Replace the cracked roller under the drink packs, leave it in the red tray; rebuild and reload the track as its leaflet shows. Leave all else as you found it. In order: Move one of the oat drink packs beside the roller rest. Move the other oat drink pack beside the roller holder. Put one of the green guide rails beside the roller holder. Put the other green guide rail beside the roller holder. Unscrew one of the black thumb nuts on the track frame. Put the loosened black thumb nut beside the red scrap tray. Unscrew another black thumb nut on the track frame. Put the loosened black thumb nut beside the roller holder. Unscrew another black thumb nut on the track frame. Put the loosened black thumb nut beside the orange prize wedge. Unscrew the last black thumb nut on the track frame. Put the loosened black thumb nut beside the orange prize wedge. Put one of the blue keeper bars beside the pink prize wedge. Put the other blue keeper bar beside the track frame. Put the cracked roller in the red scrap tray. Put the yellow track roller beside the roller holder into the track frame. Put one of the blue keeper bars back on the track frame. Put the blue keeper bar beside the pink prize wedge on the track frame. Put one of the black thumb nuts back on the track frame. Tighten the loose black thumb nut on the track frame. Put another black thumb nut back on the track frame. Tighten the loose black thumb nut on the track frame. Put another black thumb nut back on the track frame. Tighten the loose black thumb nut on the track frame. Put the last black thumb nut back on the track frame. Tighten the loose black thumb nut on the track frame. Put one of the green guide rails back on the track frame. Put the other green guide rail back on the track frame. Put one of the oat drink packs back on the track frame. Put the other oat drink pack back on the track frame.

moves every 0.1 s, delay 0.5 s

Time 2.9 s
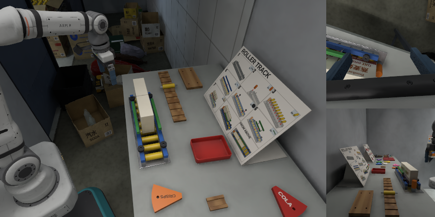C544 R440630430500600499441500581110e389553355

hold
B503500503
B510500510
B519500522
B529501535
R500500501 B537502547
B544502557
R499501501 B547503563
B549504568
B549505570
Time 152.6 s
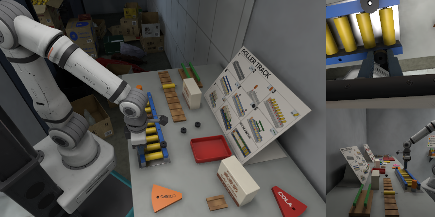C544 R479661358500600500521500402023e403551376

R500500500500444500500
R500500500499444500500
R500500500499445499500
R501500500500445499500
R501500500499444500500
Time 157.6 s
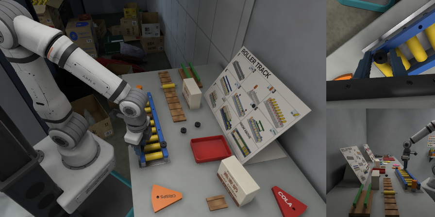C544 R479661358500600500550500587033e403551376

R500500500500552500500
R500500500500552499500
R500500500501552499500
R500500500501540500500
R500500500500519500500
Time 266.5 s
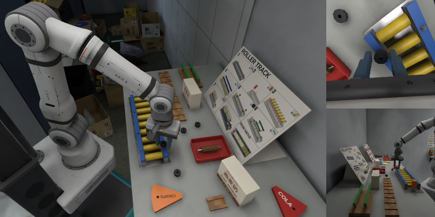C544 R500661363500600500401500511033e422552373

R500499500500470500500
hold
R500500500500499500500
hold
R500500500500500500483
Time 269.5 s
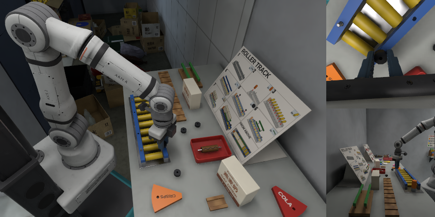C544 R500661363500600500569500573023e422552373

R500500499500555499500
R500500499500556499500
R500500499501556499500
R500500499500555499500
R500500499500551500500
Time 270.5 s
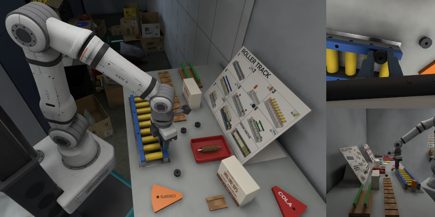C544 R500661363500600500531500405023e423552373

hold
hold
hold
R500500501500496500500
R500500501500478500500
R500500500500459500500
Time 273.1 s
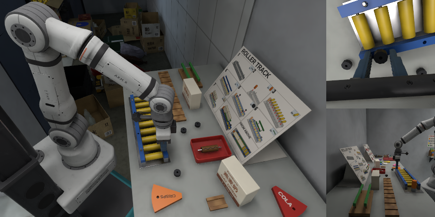C544 R500661363500600500476500597033e422552373

R500499500499448500500
R500499500500448500500
R500500500500448500500
R500500500499448500500
R500500500499448500500
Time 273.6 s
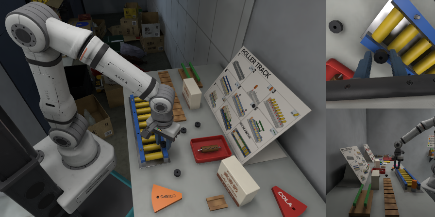C544 R500661363500600500406500535033e422552373

R500500500500452500500
R500500500500470500500
hold
hold
R500500500500500500500
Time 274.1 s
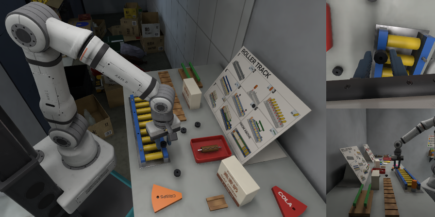C544 R500661363500600500419500441033e422552373

hold
R500500500500500500485
hold
hold
hold
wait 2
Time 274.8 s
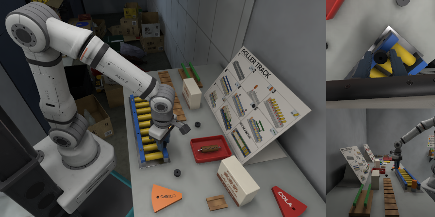C544 R500661363500600500446500416033e422552373

R500500500500504500493
R500500500501523500504
R500500500501544500500
R500500500501554500500
R500500500501555500500
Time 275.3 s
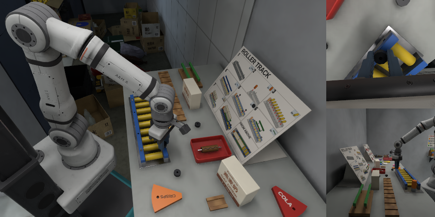C544 R500661363500600500446500416024e422552373

R500500500501555499500
R500500500501556499500
R500500500501556500500
R501500500501555500500
R501500500501555500500
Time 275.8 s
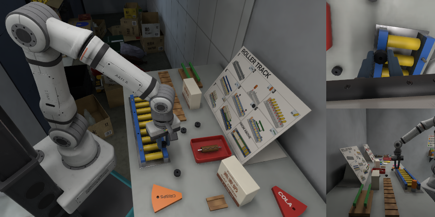C544 R500661363500600500403500476023e423552373

R501500500501556500500
R501500500501556500500
R501500500501555500500
R501500500501555499500
R501500500501556499500
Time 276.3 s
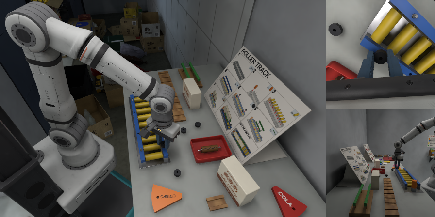C544 R500661363500600500431500572023e422552373

R501500500501556500500
R501500499501555500500
R501500499501555500500
R501500499501556499500
R501500499501556499500
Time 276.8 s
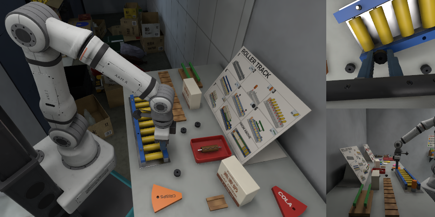C544 R500661363500600500528500596023e422552373

R501500499501555499500
R501500499501555499500
R501500499500555500500
R500500499500556500500
R500500499501556500500
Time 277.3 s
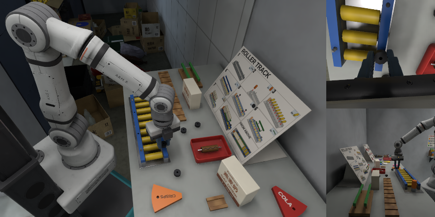C544 R500661363500600500597500523023e423552373

R500500499501555500500
R500500499500551500500
R500500499500532500500
R500500499500512500500
hold
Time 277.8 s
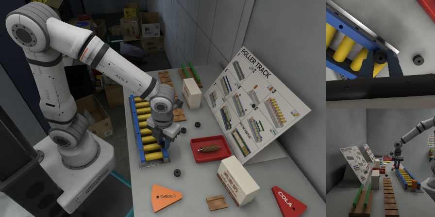C544 R500661363500600500569500428023e423552373

hold
R500500499500499500510
hold
hold
hold
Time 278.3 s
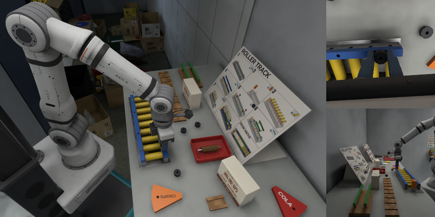C544 R500661363500600500526500403023e423552373

R500500500500500500500
hold
R500500500500496500500
R500500500500478500500
R500499500500459500500
R500499500500450500500
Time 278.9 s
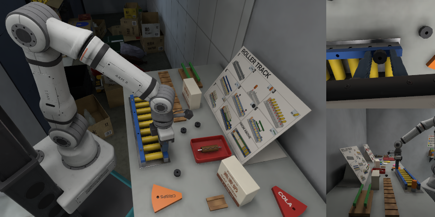C544 R500661363500600500526500403033e423552373

R500500500500448500500
R500500500499448500500
R500500500499448500500
R500500501500448500500
R500500500500448500500
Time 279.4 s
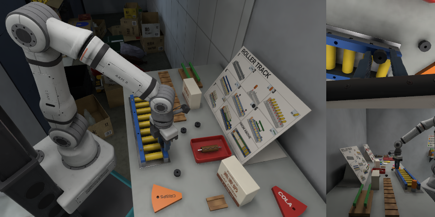C544 R500661363500600500570500429033e423552373

R500500500500448500500
R500500500500448500500
R500500500499448500500
R500500500499448500500
R500500500500448500500
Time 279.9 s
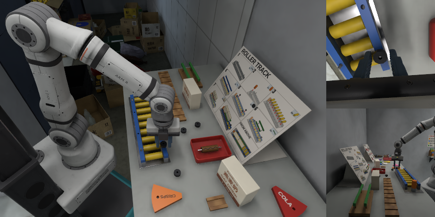C544 R500661363500600500598500519033e423552373

R500500500500448500500
R500499500499448500500
R500499500499448500500
R500500500500448500500
R500500500500449500500
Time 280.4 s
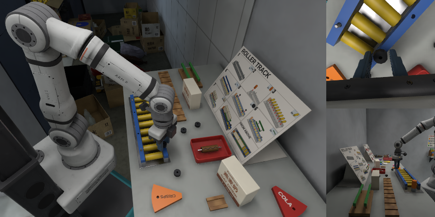C544 R500661363500600500538500592033e423552373

R500500500499449500500
R500500500499448500500
R500500500500448500500
R500500500500448500500
R500500500499448500500
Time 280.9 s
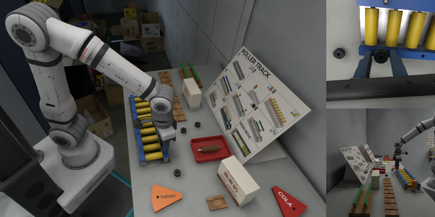C544 R500661363500600500445500583033e422552373

R500500500499448500500
R500500500500448500500
R500500500500448500500
R500500500500448500500
R500500500500452500500
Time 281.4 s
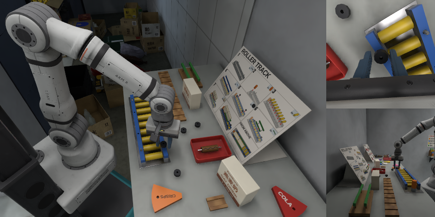C544 R500661363500600500400500501033e423552373

R500499500500470500500
hold
R500500500500498499500
hold
hold
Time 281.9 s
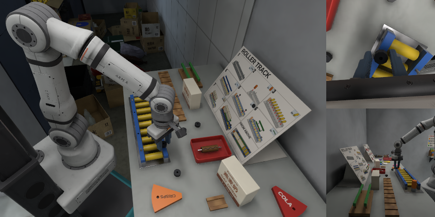C544 R500661363500600500442500418033e423552373

R500500500500501500484
hold
hold
hold
hold
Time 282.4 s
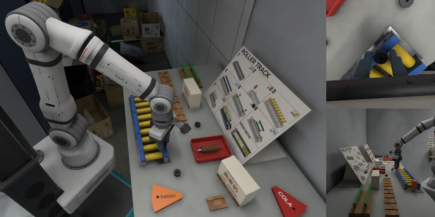C544 R500661363501600500451501413033e422552373

hold
R500500500500504500493
R500500500500523500500
R500500500500544500500
R500500500501553500500
R500500500501555500500
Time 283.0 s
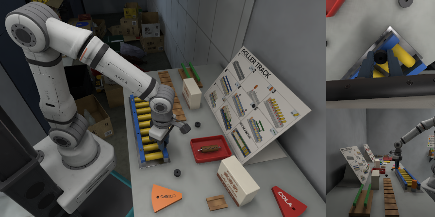C544 R500661363501600500450500413024e422552373

R500500500501556500500
R500500500501556500500
R500500500501555500500
R501500500501555500500
R501500500501556500500
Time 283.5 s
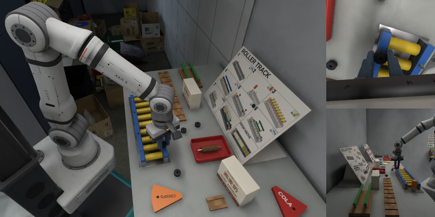C544 R500661363501600500408500461023e422552373

R501500500501556499500
R501500500501555499500
R501500500501555499500
R501500500501556499500
R501500500501556499500
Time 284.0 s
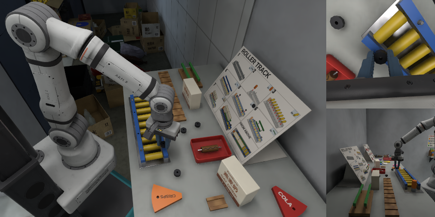C544 R500661363500600499420500560023e423552373

R501500500501555499500
R501500499501555499500
R501500499501556499500
R501500499501556499500
R501500499501555499500
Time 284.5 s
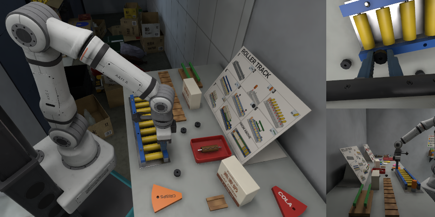C544 R500661363500600499513501599023e423552373

R501500499501555499500
R501500499501556499500
R501500499501556499500
R500500499500556499500
R500500499500556499500
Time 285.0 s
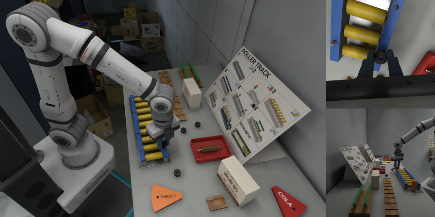C544 R500661363500600500592501539023e423552373

R500500499500555499500
R500500499500551499500
R500500499500532499500
R500500499500512500500
hold
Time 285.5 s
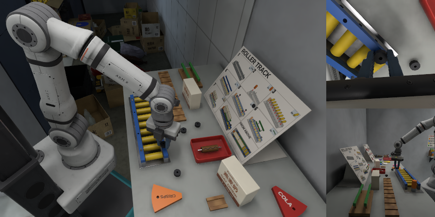C544 R500661363500600500579500439023e423552373

hold
R500500499500499500510
hold
hold
hold
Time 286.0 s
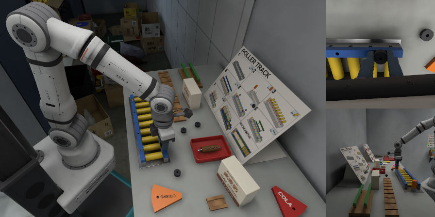C544 R500661363500600500531500405023e423552373

R500499500500496500500
R500499501500478500500
R500500500500459500500
R500500500500450500500
R500500500500448500500
R500500500500448500500
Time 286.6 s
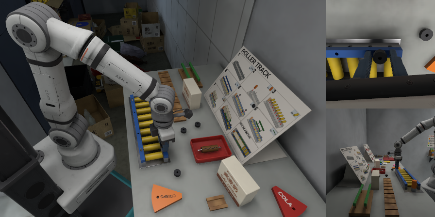C544 R500661363500600500532500405033e423552373

R500500500500448500500
R500500500499448500500
R500500500499448499500
R500500500500448500500
R500500500500448500500
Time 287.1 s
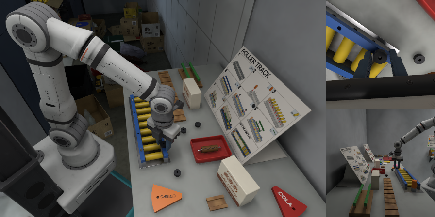C544 R500661363500600500590500457033e423552373

R500500500500448500500
R499499500499448500500
R500499500499448500500
R500500500500448500500
R500500500500448500500
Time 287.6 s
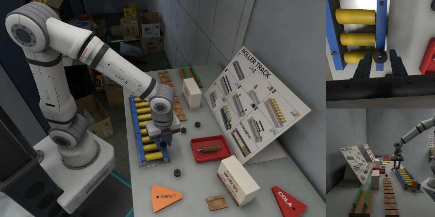C544 R500661363500600500586500551033e423552373

R500500500499448500500
R500500500499448500500
R500500500499449500500
R500500500500449500500
R500500500500448500500
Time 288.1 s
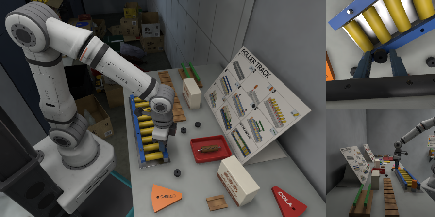C544 R500661363500600500505499600033e422552373

R500500500499448500500
R500500500499448500500
R500500500500448500500
R500500500500452500500
R500500500500470500500
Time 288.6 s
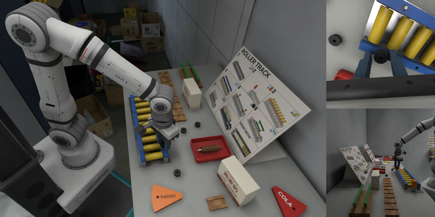C544 R500661363500600500420500560033e423552373

R500500500500489500500
hold
hold
R500499500500500500484
hold
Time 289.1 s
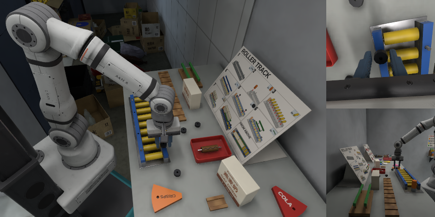C544 R500661363500600500404500473033e423552373

hold
hold
hold
hold
R500500500500504500493
R500500500500524500504
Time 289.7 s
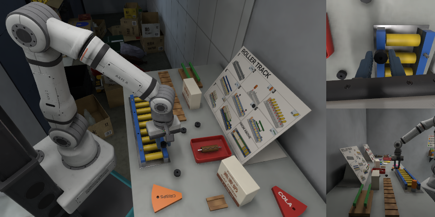C544 R500661363500600500405500468024e423552373

R500500500500544500500
R500500500500553500500
R501500500500555500500
R501500500500556500500
R501500500501556500500
R501500500501555499500
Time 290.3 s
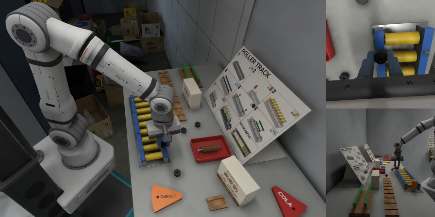C544 R500661363500600500400500493023e423552373

R501500500501555500500
R501500500501556500500
R501500500501556500500
R501500500501555500500
R501500500501555499500
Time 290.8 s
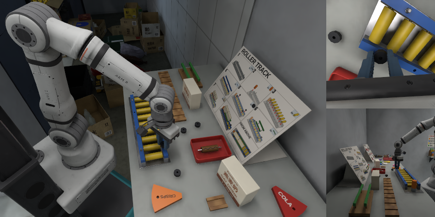C544 R500661363500600500443500582023e422552373

R501500499501556499500
R501500499501556500500
R501500499501555500500
R501500499501555499500
R501500499500556499500
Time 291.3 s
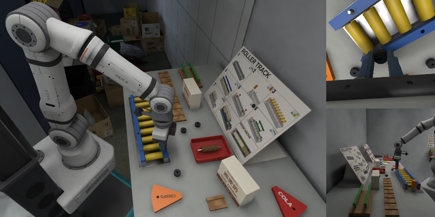C544 R500661363500600500542500591023e423552373

R501500499500555499500
R500500499500549499500
R500500499501541500500
R500500499501533500500
R500500500500526500500
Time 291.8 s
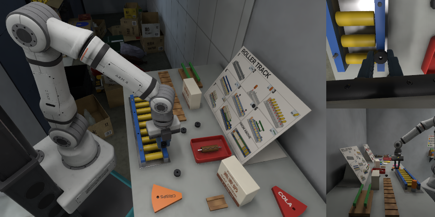C544 R500661363500600500600500509023e423552373

R501500500500516500490
hold
hold
hold
hold
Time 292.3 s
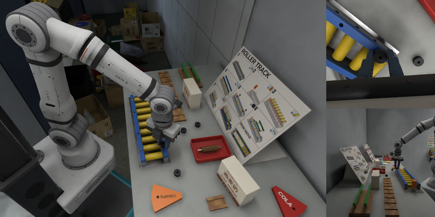C544 R500661363500600500578500438025e423552373

R501500500500501499513
hold
hold
hold
R499493500499497500500
R500481499499492500500
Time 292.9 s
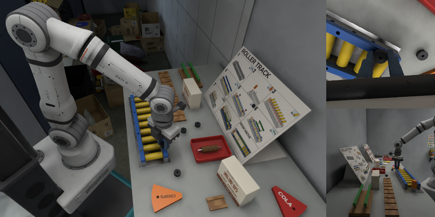C544 R500661363500600501572500431027e423552373

R502475496500480500500
R505477490500465500500
R508485484500456501500
R511495480499453501500
R513503477499452500500
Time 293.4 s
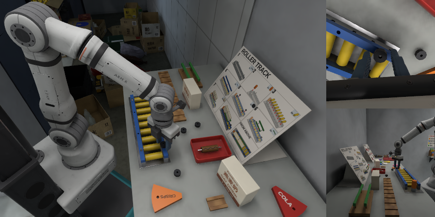C544 R500658363501600500576499435038e420551374

R513506477500452500500
R511509478500452500500
R512511478499452500500
R511514479499452500500
R510517482499452500500
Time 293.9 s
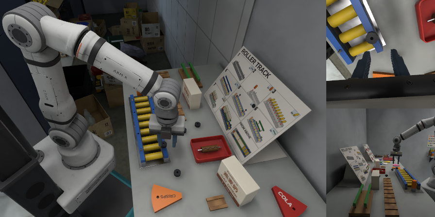C544 R505652354500600500600500508038e423552372

R507520486500455500500
R504522492500459500500
R502518496499471500500
R500508499499487500500
R500501500
